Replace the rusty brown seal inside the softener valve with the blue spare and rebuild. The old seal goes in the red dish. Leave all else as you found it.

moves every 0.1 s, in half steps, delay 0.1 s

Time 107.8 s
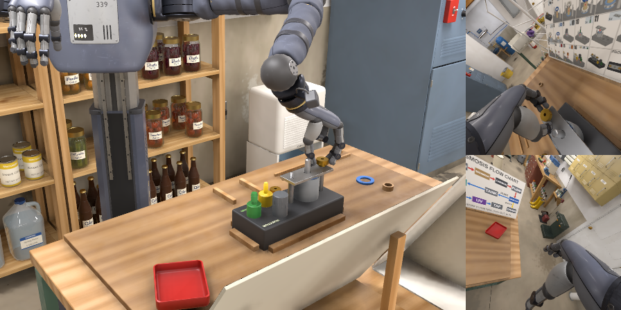C522 R415551500500600501503501400096t515488623i521606624m504606625r487607622l472604602e334510534 L548612516500600500402500482027t515474624i524432626m506432626r490459559l479460554e547536586

L501498502499604498500
L501500502497606500500t500501500r500500502l501501504
L501500502498606501500r500500502
L501500502500604500500
L501500502500592500500r500500502
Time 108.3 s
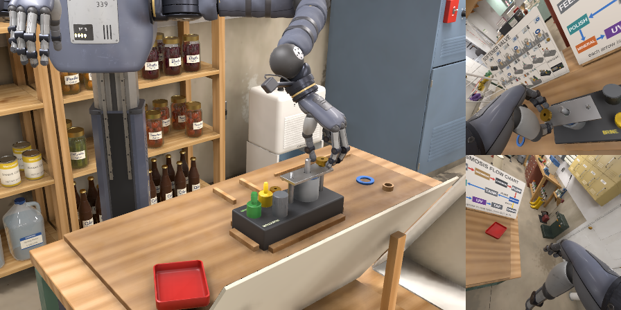C522 R415551500500600501503501400096t515488623i521606624m504606625r487607622l472604602e334510534 L548611516500600500430500571027t515474624i524432626m506432626r490459565l479461559e551543611

L503502500498582501500
L502502499500576503500
L503500500500570500500
L503500500500566500500
L503500500498562501500
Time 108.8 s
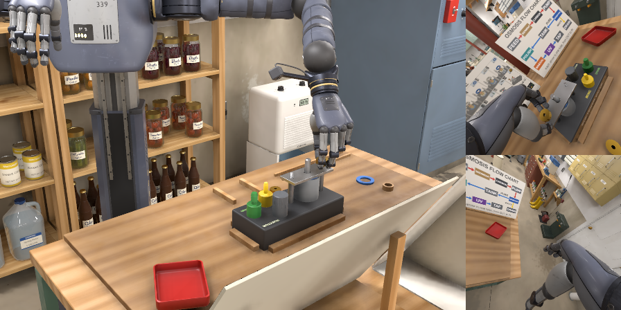C522 R415551500500600501503501400096t515488623i521606624m504606625r487607622l472604602e334510534 L549612516500600501495499600027t515475624i524432626m506432626r490459566l479461560e551544617

L500498497497540500500
hold
hold
hold
L500500503t500495500i499506500m500506499
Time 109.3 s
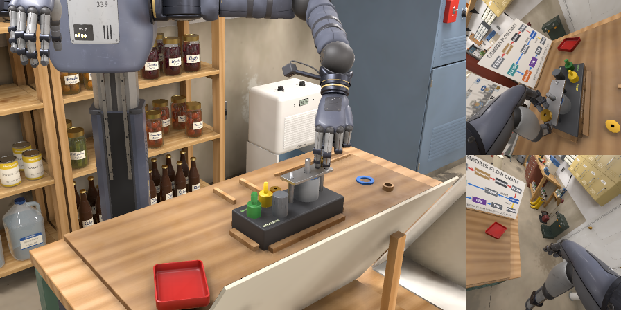C522 R415551500500600501503501400096t515488623i521606624m504606625r487607622l472604602e334510534 L549611516500600499518500598027t515475624i524432626m506432626r490459566l479461560e551544616

L500500503501496502500
L498500501501488502500i500506500m500506500
L498500501502480499500t501500500i500502500m500501500
L500500503502462499500t501492498i499504498m500503498r500500499l500500499
L500502503500442500500t502484495i498507497m500507496r500500497l500500497
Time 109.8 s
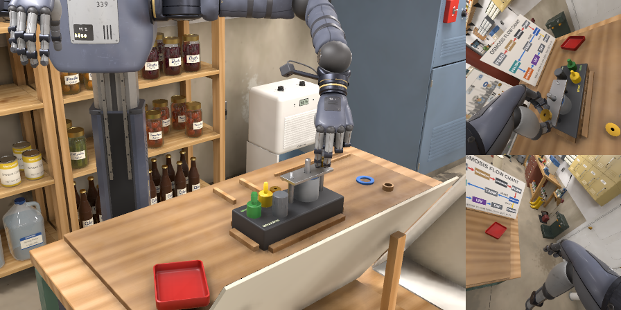C522 R415551500500600501503501400096t515488623i521606624m504606625r487607622l472604602e334510534 L549611516500600500507500600021t514472624i524437626m506436626r490459566l479461560e551544617

L500500503500432500500t503480494i498510497m500510496
L498498501500426500500t503482494i498511497r500500497
L500498500500422500500t502484495m499510496r500500497l501499497
L500500500500416500500
L500500500500408500500r500500497
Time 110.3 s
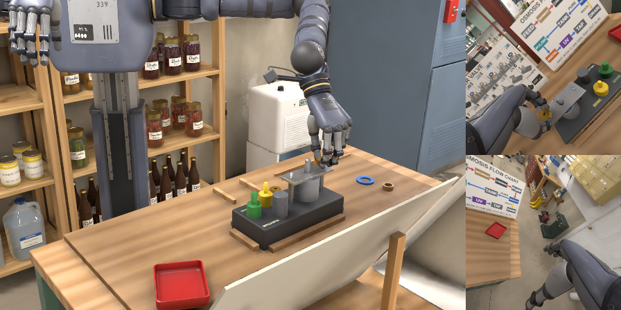C522 R415551500499600501503501400096t515488623i521606624m504606625r487607622l472604602e334510534 L548612516499600500445499583018t515469624i524436626m506436625r490459562l479460555e551543612

L500498500500400500500r500500497l500500498e498486417
L500498500502396499500
Re501498502 L500500500502396499500r500499497l500500498e482480399
Re502508499 L500498500502398499500
L501498502502398499500
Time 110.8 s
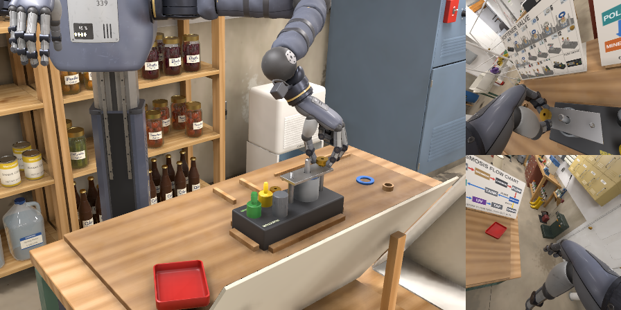C522 R415551500499600501503501400096t515488623i521606624m504606625r487607622l472604602e334510534 L548612516500600500400500507018t515470624i523437626m506437625r491459558l479460552e548539588

L501500502500398500500t502482494r499499499l500499499
L501498502500398500500
L500498503500398500500e470506437
L500498503502416499500
L498498501502456499500
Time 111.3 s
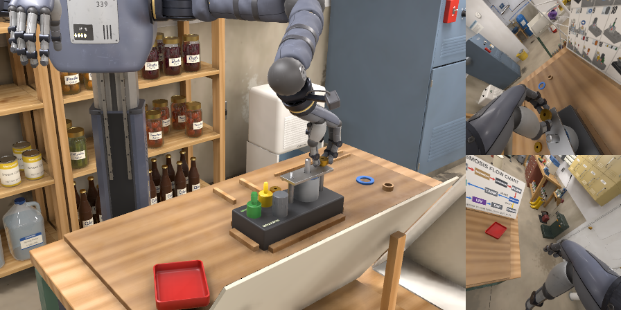C522 R415551500499600501503501400096t515488623i521606624m504606625r487607622l472604602e334510534 L549612515500600500435500424018t515470624i523437626m506437625r490458557l478459551e540540571

L498498501500488500500
L500498503
hold
Lt500490497i499505498m500504498
L500498503500506500500t500499500i500501500m500501500
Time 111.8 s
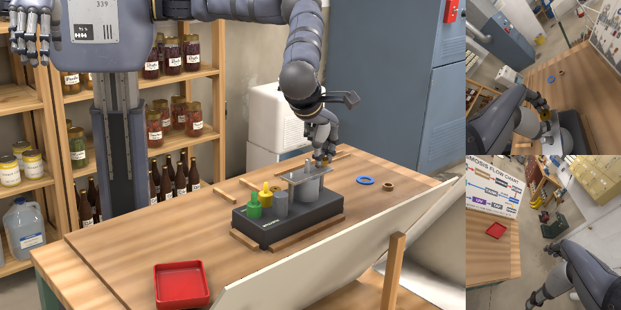C522 R415551500500600501504501400096t515488623i521606624m504606625r487607622l472604602e334510534 L549612515500600500445500417018t515470624i523437625m506437625r490458557l478459551e540540570

L500498503500510500500t500501500i500499500m500499500
L498498501500516500500t500502500i500497500m500497500
L498500501500534500500t500502500i500497500m500496500
L500500500500566500500m500497500
Re500500500 L501500502500592500500m500499500e527486556
